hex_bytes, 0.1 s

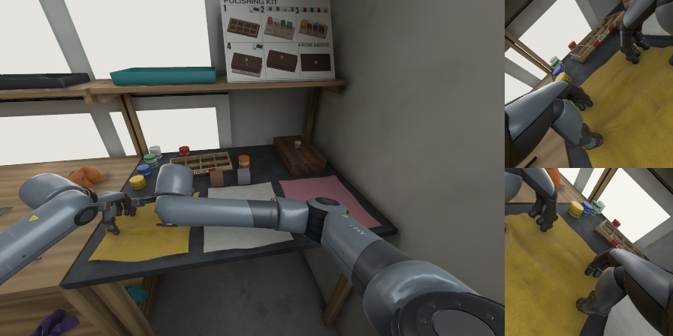R -227 446 440, -1 100 0, -34 0 94, 52, tips 17 15 124, 26 79 125, 6 88 124, -15 77 121. L -398 446 410, 0 100 1, 0 1 -100, 57, tips 16 -9 124, 27 -81 125, 6 -84 124, -15 -78 121. Base. Head -25 32. Camera 462, 0 53 85, 100 0 0

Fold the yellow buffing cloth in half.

8058037F58008008009778008008008007F28008008008008008008008008008008008008008F2800800800800800800800800800800800800800800800800800
